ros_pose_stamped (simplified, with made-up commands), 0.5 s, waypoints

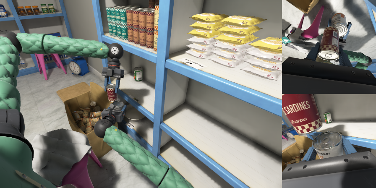R 548 450 518, 78 61 -13, 61 -79 0, 67. L 522 466 637, -38 -24 -89, 54 -84 0, 53. Camera 214 -181 1080, 52 65 -56, 78 -63 -1
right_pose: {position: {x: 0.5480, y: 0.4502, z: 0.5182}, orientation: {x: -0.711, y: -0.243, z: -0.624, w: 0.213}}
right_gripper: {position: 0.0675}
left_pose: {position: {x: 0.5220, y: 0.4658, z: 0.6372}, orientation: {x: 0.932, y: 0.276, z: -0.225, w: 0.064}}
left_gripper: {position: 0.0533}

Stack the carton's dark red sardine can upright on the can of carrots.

right_pose: {position: {x: 0.5471, y: 0.4496, z: 0.5187}, orientation: {x: -0.712, y: -0.241, z: -0.625, w: 0.211}}
right_gripper: {position: 0.0570}
left_pose: {position: {x: 0.5359, y: 0.4415, z: 0.6312}, orientation: {x: 0.932, y: 0.276, z: -0.224, w: 0.066}}
left_gripper: {position: 0.0430}
